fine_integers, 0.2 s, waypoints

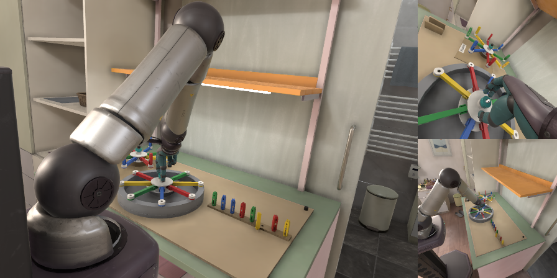R 548 221 93, 6 6 -100, 70 71 8, 40, tips 15 20 125, 24 75 125, 6 75 125, -10 40 66, -21 39 59. Base. Camera -179 -339 483, 86 45 -26, 48 -87 8
54832,22101,9336,11784,28708,1157,4019,1483,1954,12458,2423,7466,12485,648,7480,12483,-1001,4043,6573,-2114,3941,5928,0,0,0

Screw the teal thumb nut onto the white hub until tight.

54976,22049,9449,12143,28562,1105,2707,1490,2717,12460,2355,6714,12568,647,6665,12566,-1008,4043,6583,-2086,3943,5933,-3,10,-1
